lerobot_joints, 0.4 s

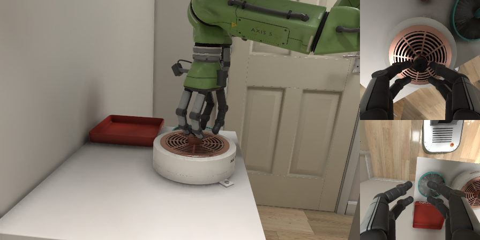R joints 15 -37 65 89 109 161 4, 369 -272 179, 0 0 -100, 0 100 0, 30, tips 18 -23 147, 18 23 147, -18 23 147, -18 -23 147. L joints -30 -13 57 57 136 126 -148, 436 -9 98, 0 0 -100, -69 -72 1, 37, tips 18 26 146, 18 -26 146, -18 -26 146, -18 26 147. Torso joints 802. Base. Camera 515 586 298, -5 -96 -29, -100 3 5
{"right_j1.pos": 14.5, "right_j2.pos": -37.1, "right_j3.pos": 65.1, "right_j4.pos": 89.2, "right_j5.pos": 108.6, "right_j6.pos": 161.0, "right_j7.pos": 4.1, "right_grip.pos": 24, "right_thumb_x.pos": 18.4, "right_thumb_y.pos": -23.1, "right_thumb_z.pos": 146.9, "right_index_x.pos": 18.4, "right_index_y.pos": 22.8, "right_index_z.pos": 146.6, "right_middle_x.pos": -18.4, "right_middle_y.pos": 22.8, "right_middle_z.pos": 146.6, "right_ring_x.pos": -18.4, "right_ring_y.pos": -22.8, "right_ring_z.pos": 146.6, "left_j1.pos": -29.9, "left_j2.pos": -13.1, "left_j3.pos": 57.0, "left_j4.pos": 56.9, "left_j5.pos": 136.0, "left_j6.pos": 125.6, "left_j7.pos": -148.3, "left_grip.pos": 29, "left_thumb_x.pos": 18.3, "left_thumb_y.pos": 26.4, "left_thumb_z.pos": 146.5, "left_index_x.pos": 18.4, "left_index_y.pos": -26.5, "left_index_z.pos": 146.3, "left_middle_x.pos": -18.4, "left_middle_y.pos": -26.2, "left_middle_z.pos": 146.2, "left_ring_x.pos": -18.4, "left_ring_y.pos": 26.0, "left_ring_z.pos": 146.6, "t1.pos": 802.3, "forward.pos": 0.0, "left.pos": 0.0, "turn_left.pos": 0.0}

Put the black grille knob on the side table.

{"right_j1.pos": 14.5, "right_j2.pos": -37.1, "right_j3.pos": 65.1, "right_j4.pos": 89.2, "right_j5.pos": 108.6, "right_j6.pos": 161.0, "right_j7.pos": 4.1, "right_grip.pos": 24, "right_thumb_x.pos": 18.4, "right_thumb_y.pos": -23.1, "right_thumb_z.pos": 146.9, "right_index_x.pos": 18.4, "right_index_y.pos": 23.1, "right_index_z.pos": 146.7, "right_middle_x.pos": -18.4, "right_middle_y.pos": 23.1, "right_middle_z.pos": 146.7, "right_ring_x.pos": -18.4, "right_ring_y.pos": -23.1, "right_ring_z.pos": 146.7, "left_j1.pos": -29.5, "left_j2.pos": -13.4, "left_j3.pos": 58.5, "left_j4.pos": 55.1, "left_j5.pos": 136.4, "left_j6.pos": 125.0, "left_j7.pos": -160.3, "left_grip.pos": 29, "left_thumb_x.pos": 18.2, "left_thumb_y.pos": 26.3, "left_thumb_z.pos": 146.5, "left_index_x.pos": 18.4, "left_index_y.pos": -26.6, "left_index_z.pos": 146.3, "left_middle_x.pos": -18.4, "left_middle_y.pos": -26.6, "left_middle_z.pos": 145.9, "left_ring_x.pos": -18.4, "left_ring_y.pos": 25.7, "left_ring_z.pos": 146.7, "t1.pos": 802.3, "forward.pos": 0.2, "left.pos": -0.1, "turn_left.pos": 0.0}
